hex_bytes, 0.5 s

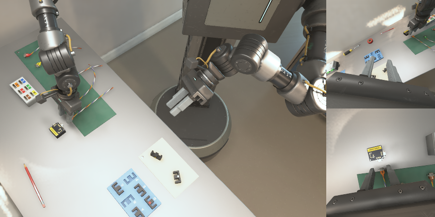R -284 957 487, -19 96 -20, -72 0 69, 34. L 89 742 419, -68 57 -46, -18 48 86, 34. Camera 1855, 7 87 49, 100 -8 0

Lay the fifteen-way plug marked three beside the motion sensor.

7A77EF4B0800AB37F9B1C800800800800800800B03
